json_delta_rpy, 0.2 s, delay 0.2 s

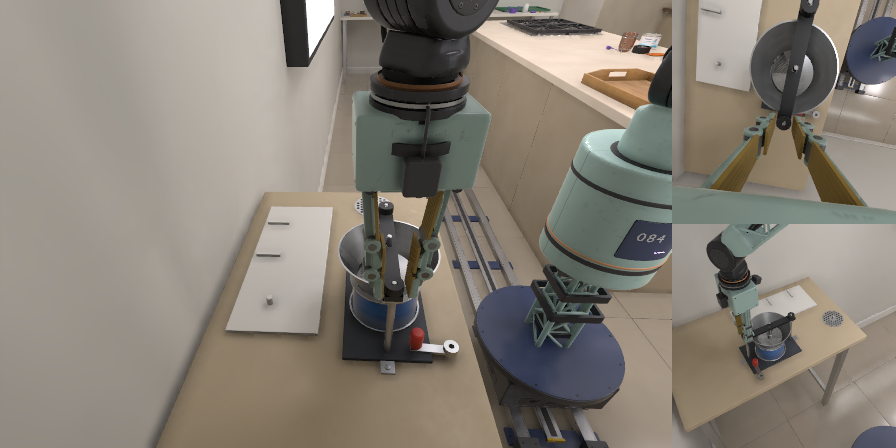R 478 -661 184, 0 0 -100, -6 100 0, 34. Camera 810 -715 527, -80 -6 -60, -6 100 -2

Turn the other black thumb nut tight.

{"arm": {"grip": 0.08}}
